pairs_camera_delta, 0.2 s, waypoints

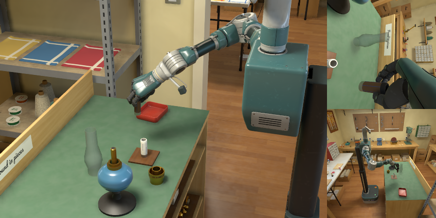R -99 -29 1824, -34 49 80, -79 31 -52, 20, tips 16 28 124, 24 63 125, 6 63 125, -10 43 58, -22 41 53. Base. Camera 1084, -1 -87 -49

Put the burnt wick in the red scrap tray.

position x=+8 y=-6 z=+51 rotation rx=+0.0 ry=+5.7 rz=+3.1 grip=-14 thumb thumb_x=+0 thumb_y=+7 thumb_z=-2 index index_x=-1 index_y=-4 index_z=-1 middle middle_x=+0 middle_y=-3 middle_z=-1 ring ring_x=+0 ring_y=+0 ring_z=+0 little little_x=+0 little_y=+0 little_z=+0 | base forward=+0 left=+0 turn_left=+0.0
